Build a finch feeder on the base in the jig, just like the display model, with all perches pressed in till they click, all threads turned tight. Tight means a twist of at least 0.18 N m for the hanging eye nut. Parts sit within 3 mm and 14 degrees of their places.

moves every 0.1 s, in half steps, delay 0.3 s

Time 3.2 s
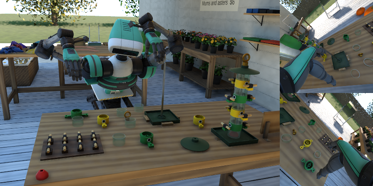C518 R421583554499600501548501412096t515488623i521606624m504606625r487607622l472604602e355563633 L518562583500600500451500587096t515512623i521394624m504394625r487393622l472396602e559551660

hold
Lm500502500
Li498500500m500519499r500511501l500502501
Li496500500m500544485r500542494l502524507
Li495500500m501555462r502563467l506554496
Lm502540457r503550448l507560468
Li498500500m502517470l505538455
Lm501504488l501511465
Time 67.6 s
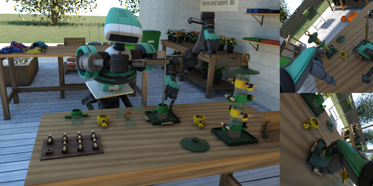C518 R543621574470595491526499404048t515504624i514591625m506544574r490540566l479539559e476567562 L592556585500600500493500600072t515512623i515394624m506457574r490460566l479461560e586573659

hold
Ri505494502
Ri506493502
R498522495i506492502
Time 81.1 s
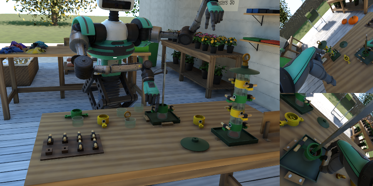C518 R521623556500600501528501404039t515509624i515582625m506545565r490542558l478541552e430573560 L592521585499600500493500600072t515512623i515394624m506457574r490460566l479461560e575538657

Rt501499501i500501500
Rt501498500i500502500
Rt500498500i500502500
Rt500496500i500504500
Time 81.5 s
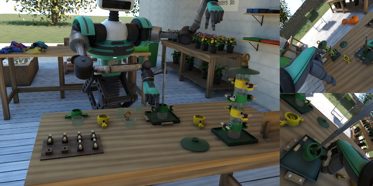C518 R521623556500600501528501404041t515508625i515583625m506545565r490542558l478541552e430573560 L592521585499600500493500600072t515512623i515394624m506457574r490460566l479461560e575538657

Rt500498500i500505500m500499504r500500502l500499502
Rm500499506r500500504l500499504
Rm500499507r500499503l500499503
R500498500m500500505r500500502
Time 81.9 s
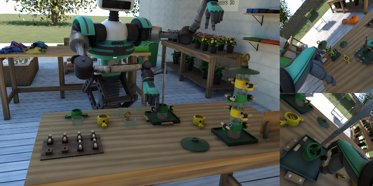C518 R521623556500600501528501404047t515504625i515587625m506544566r490541558l478541553e430573560 L592521585499600500493500600072t515512623i515394624m506457574r490460566l479461560e575538657

R500488500m500500503r500500502l501500502
R499474503m500500502r500500502
R495472518r500500502
R487480539r500500502l500500502
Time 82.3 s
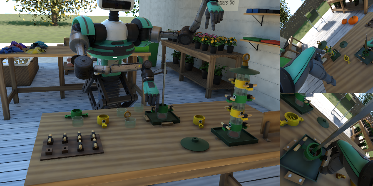C518 R521623556500600501528501404047t515505625i515589625m506544573r490541562l478540556e430573560 L592521585499600500493500600072t515512623i515394624m506457574r490460566l479461560e575538657

R481492552r500500502e499504503
R479502555e500506504
R485512540r500499501
R494520520l501499501
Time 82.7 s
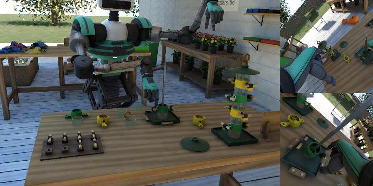C518 R519619562500600501528500404047t515505625i515589625m506543574r490541565l478540559e430573560 L592521585499600500493500600072t515512623i515394624m506457574r490460566l479461560e575538657

R498526505
R499528503
R496530502i501498501
hold
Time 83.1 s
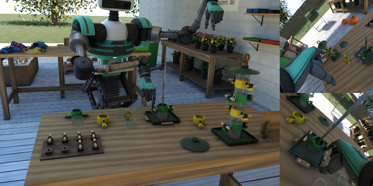C518 R517621568501600500528499404047t515505625i514590625m506543574r490540566l479539560e430575561 L592521585499600500493500600072t515512623i515394624m506457574r490460566l479461560e575538657

L504502494500500500500
Ri502495501 L504502494
hold
R499510494i502495501
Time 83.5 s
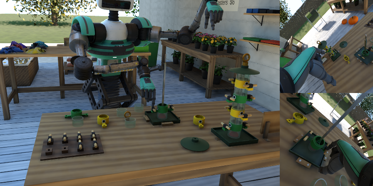C518 R517621568502600497528496404048t515505625i514592625m506543574r490540566l479539560e430575561 L592521585499600500493500600072t515512623i515394624m506457574r490460566l479461560e575538657

R500488489t500498500i503496502
R500474485508498503500
R500468485506496499500
R484476468507488490500i499502499
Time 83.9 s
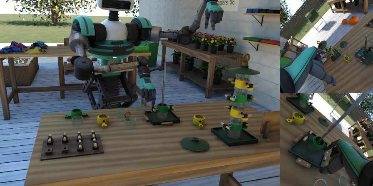C518 R517621567501600498528498404047t515505625i515589626m506543574r490540566l479539560e430575561 L592521585499600500493500600072t515512623i515394624m506457574r490460566l479461560e575538657

R466488443507476482500i498503499e400478472
R440502415514464472500e343468476
R422510397519454463500e311456492
R409516394522450462500e319446510
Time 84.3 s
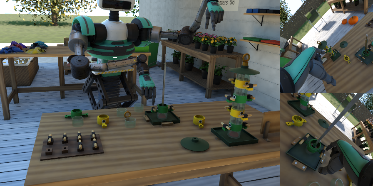C518 R514616561506600503536500407048t515503625i516589626m506543574r490540566l479539560e420572557 L592521585499600500493500600072t515512623i515394624m506457574r490460566l479461560e575538657

R410516400522454466500
R430514417517468475500
R455518439512480482500
R477516468507490490500
